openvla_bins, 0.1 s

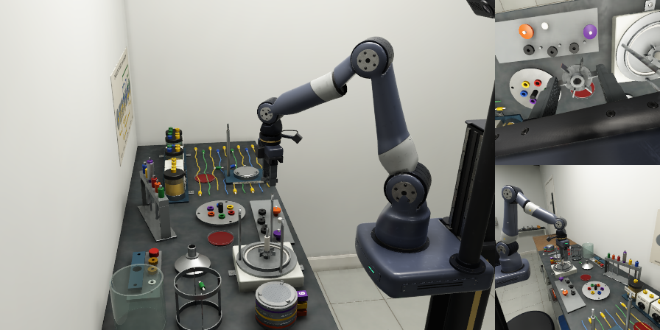R 69 42 1536, -1 92 40, 29 39 -88, 53. Base. Camera 1713, 0 -92 -39

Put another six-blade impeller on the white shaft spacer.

128 127 108 128 131 130 112 128 128 128
